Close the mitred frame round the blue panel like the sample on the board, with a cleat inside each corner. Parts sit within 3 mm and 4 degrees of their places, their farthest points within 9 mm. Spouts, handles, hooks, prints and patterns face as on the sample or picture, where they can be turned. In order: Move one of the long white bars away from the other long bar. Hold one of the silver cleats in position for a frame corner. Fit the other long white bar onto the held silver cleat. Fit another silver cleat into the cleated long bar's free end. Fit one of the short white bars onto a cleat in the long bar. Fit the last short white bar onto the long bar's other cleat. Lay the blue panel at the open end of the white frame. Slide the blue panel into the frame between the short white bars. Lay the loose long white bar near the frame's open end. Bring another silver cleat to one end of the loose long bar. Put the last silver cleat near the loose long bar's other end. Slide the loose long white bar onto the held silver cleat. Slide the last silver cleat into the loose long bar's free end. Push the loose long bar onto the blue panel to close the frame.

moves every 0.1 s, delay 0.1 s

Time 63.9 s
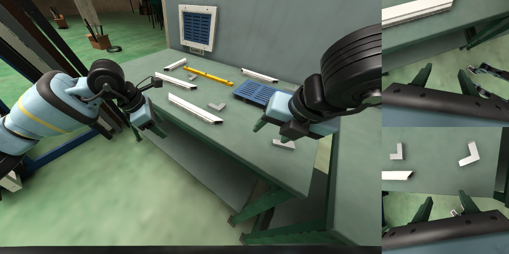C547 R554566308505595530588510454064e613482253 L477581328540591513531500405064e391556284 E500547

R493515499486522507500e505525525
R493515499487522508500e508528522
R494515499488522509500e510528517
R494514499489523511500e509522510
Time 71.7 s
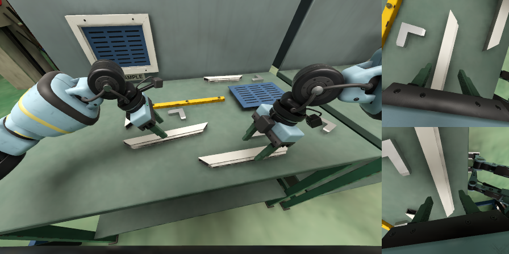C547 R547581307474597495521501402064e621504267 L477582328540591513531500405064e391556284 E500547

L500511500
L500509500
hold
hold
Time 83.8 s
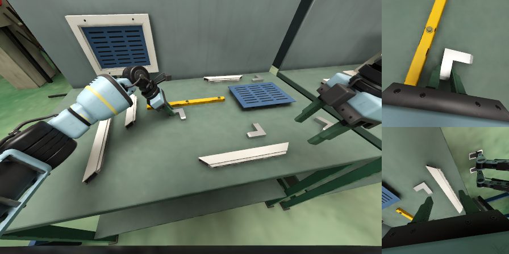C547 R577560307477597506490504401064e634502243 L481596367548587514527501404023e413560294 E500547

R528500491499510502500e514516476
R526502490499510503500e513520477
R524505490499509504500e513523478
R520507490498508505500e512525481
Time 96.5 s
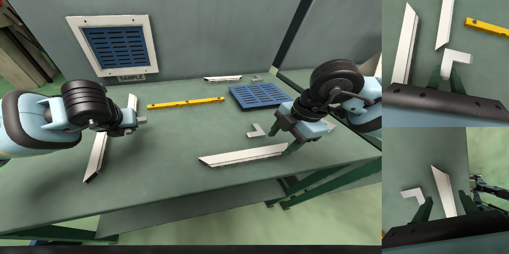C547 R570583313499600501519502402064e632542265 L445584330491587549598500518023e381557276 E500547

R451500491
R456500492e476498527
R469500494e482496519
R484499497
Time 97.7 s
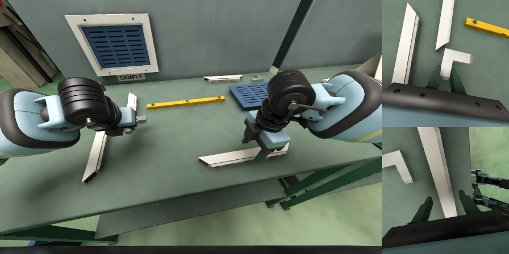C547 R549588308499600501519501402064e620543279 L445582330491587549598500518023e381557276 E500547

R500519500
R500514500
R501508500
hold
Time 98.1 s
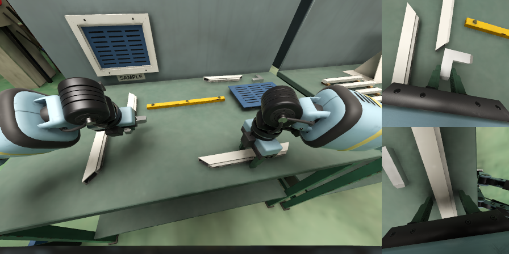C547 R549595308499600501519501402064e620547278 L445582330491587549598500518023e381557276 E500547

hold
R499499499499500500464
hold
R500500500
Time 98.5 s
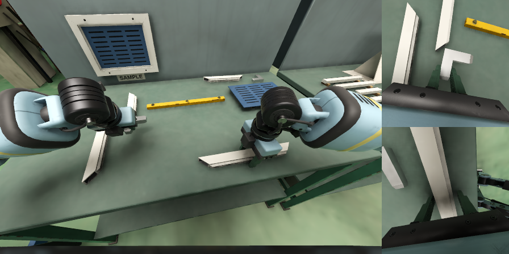C547 R549595308499600500519501402049e620547278 L445582330491587549598500518023e381557276 E500547

hold
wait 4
R500500500500500500526
hold
hold
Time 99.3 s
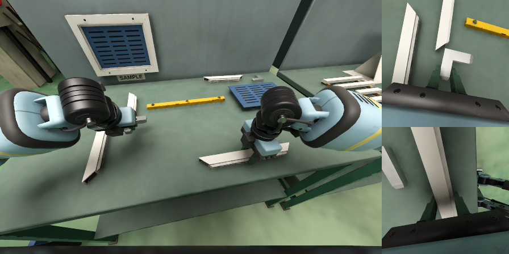C547 R549595308499600500519500402038e620547278 L446582330491587549598500518023e381557276 E500547

hold
R500500500
hold
R506500501
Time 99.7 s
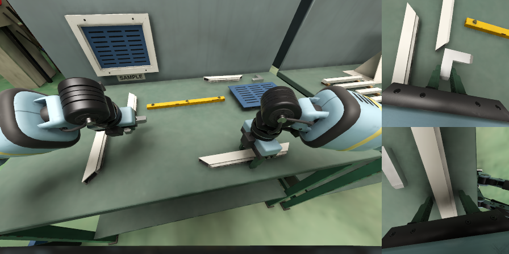C547 R549595308499600500519500402064e620547278 L445582330491587549598500518023e381557276 E500547

R515499503
R523498504
R527498505
R527499505501501500500
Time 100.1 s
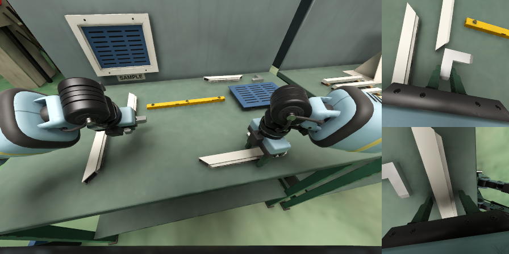C547 R556595309499600500519500402064e624547275 L445582330491587549598500518023e381557276 E500547

R523500504
R520501504
R520501504e508497489
R520501504e508496489
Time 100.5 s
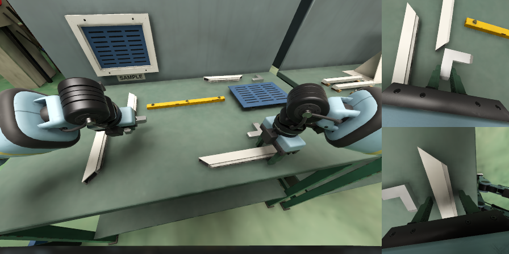C547 R566595312499600501518501402064e630546268 L445582330491587549598500518023e381557276 E500547

R518501503e507497490
R513501502
R507500501
hold
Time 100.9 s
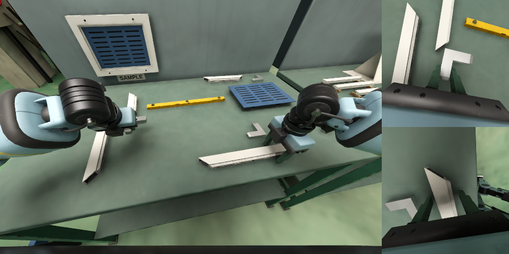C547 R573595313499600501518501402064e633545264 L445583330491587549598500518023e381557276 E500547

hold
R499500500500500500464
hold
hold
hold
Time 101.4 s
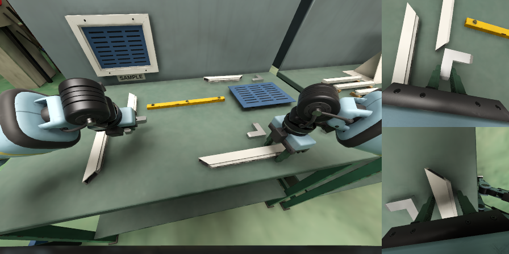C547 R573595313499600501518501402047e633545263 L445583330491587549598500518023e381557276 E500547

hold
hold
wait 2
R500500500500500500526
hold
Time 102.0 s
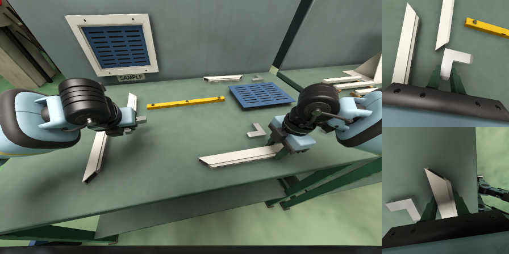C547 R573595313499600501518501402039e633545263 L445583330491587549598500518023e381557276 E500547

hold
hold
R500496500
R500488500
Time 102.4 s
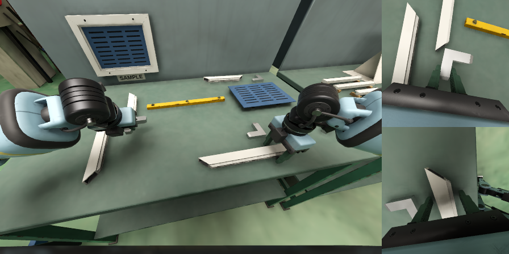C547 R573595313499600501518501402064e633545263 L445583330491587549598500518023e381557276 E500547

R500480500
R500475499
R500476499
R500480500
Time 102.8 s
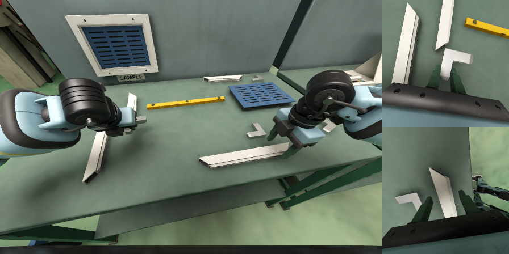C547 R573586313499600501518502402064e633543264 L445583330491587549598500518023e381557276 E500547

R500487500
R500494500
hold
hold
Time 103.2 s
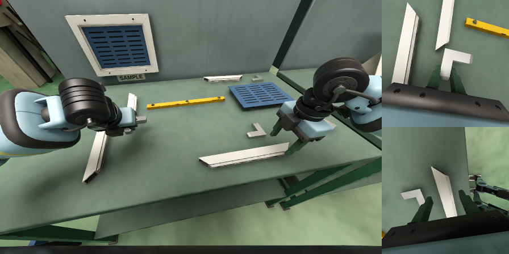C547 R573582313499600501518501402064e633541264 L445583330491587549598500518023e381557276 E500547

R487500498 L500500500500500501500
R473500495
R460500493e481497524
R454500492
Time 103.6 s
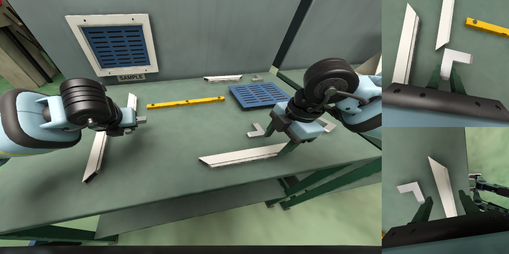C547 R565582311499600501518501402064e630541268 L445583330490587548598501518023e381557276 E500547

R459500492
R471500494
R485500497
R495500499
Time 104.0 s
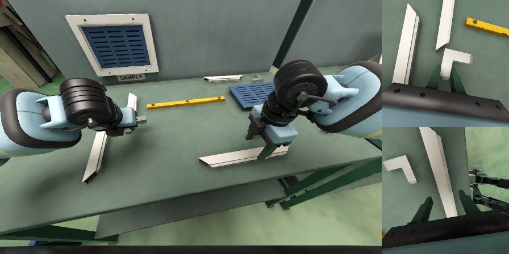C547 R550582308499600501518501402064e621541278 L445583330490587548598501518023e381557276 E500547

hold
hold
R500511500
R500522500
R500526500
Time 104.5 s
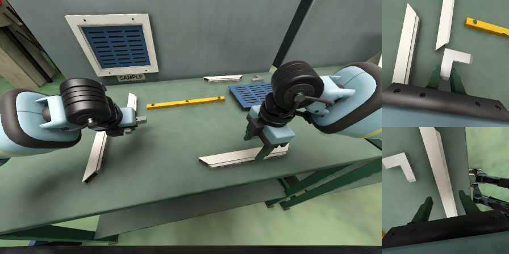C547 R549583308499600501518501402064e620541279 L446583330491587548598501518023e381557276 E500547

R500524500
R500519500
R500513500
R500507500
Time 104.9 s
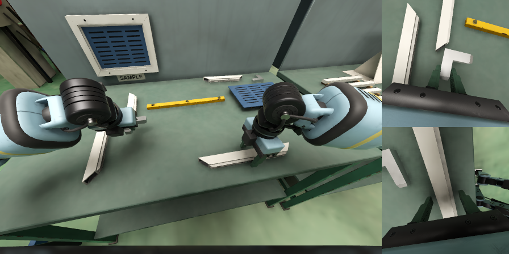C547 R549594308499600501518501402064e621546278 L445583330490587548598501518023e381557276 E500547

hold
hold
R500500500500500500464
hold
hold
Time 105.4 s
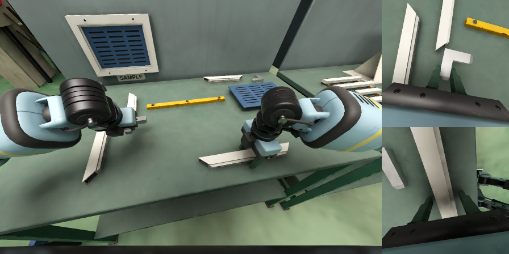C547 R549595308499600501518501402064e621547278 L445583330490587548598501518023e381557276 E500547

hold
hold
hold
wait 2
R500500500500500500526
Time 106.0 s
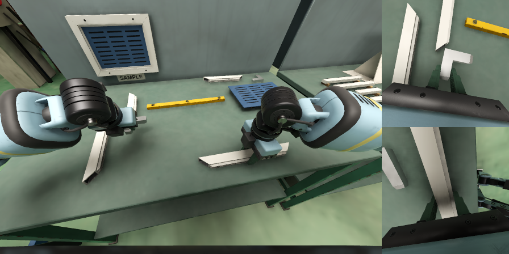C547 R549595308499600501518501402038e621547278 L445583330490587548598501518023e381557276 E500547

hold
hold
hold
R506500501
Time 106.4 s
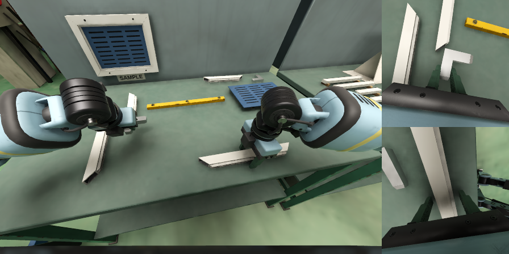C547 R549595308499600501518501402064e621547278 L445583330490587548598501518023e381557276 E500547

R517499503
R525498504e517494484
R528498505
R526499505
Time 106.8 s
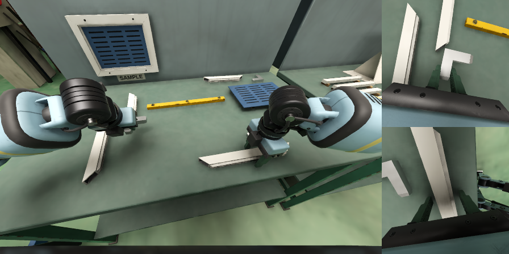C547 R555595309499600501518501402064e625546274 L445583330491587548598501518023e381557276 E500547

R524501504
R522502504
R520501504
R515501503
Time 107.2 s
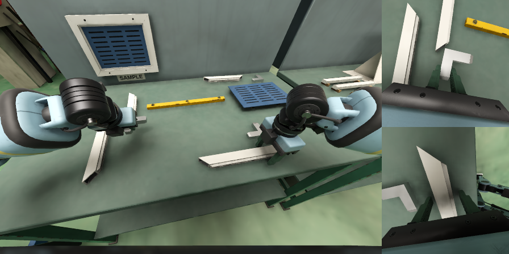C547 R566595311499600501518501402064e630545267 L445583330491587548598501518023e381557276 E500547

hold
hold
R500500500500500500464
hold
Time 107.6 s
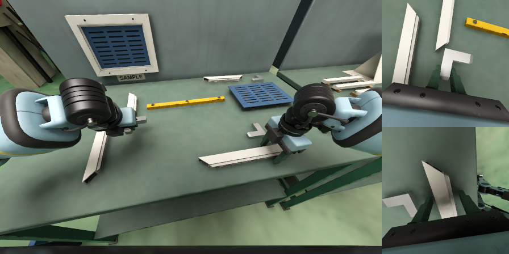C547 R570595312499600501519501402064e632545265 L445583330490587548598501518023e381557276 E500547

hold
hold
hold
hold
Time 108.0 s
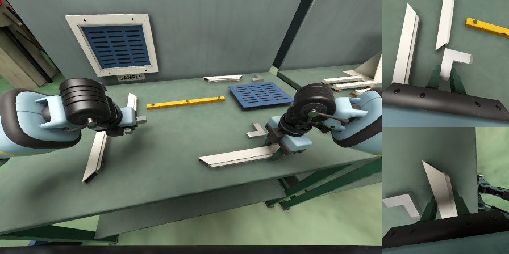C547 R570595312499600501519501402038e632545265 L445583330490587548598501518023e381557276 E500547

hold
hold
R500500500500500500526
hold
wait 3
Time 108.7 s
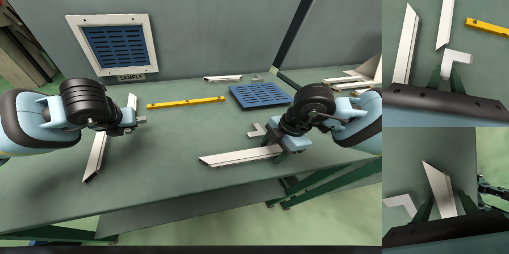C547 R570595312499600501519501402064e632545265 L445583330490587548598501518023e381557276 E500547

hold
R500495500
R500488500
R500480500
R500475500
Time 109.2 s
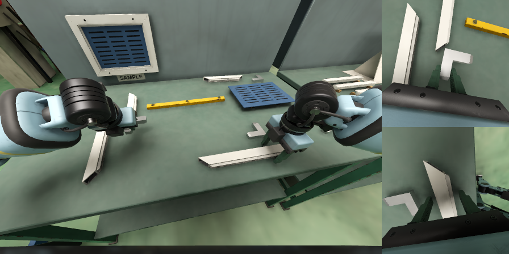C547 R570593312499600501519501402064e632545265 L445583330490587548598501518023e381557276 E500547

R500476500
R500480500
R500487500
hold
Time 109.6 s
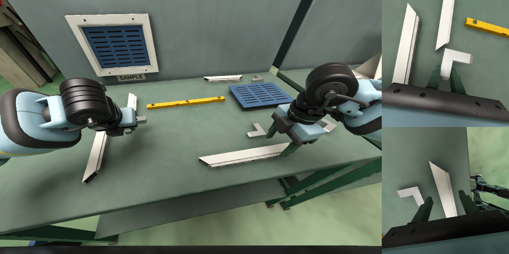C547 R570583312499600501519501402064e632541266 L445583330490587548598501518023e381557276 E500547

R500499500
hold
hold
R488500498499500504500e499499502
R475500496499500508500e495499506 L500500500501500499500
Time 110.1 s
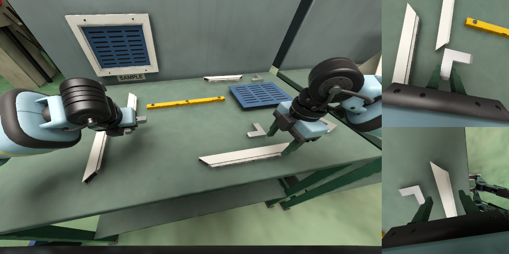C547 R570582312499600501519501402064e631541266 L445583330490587548598501518023e381557276 E500547

R465499493498500512500
R460499492497500514500
R465500493497500513500
R474500495498500510500
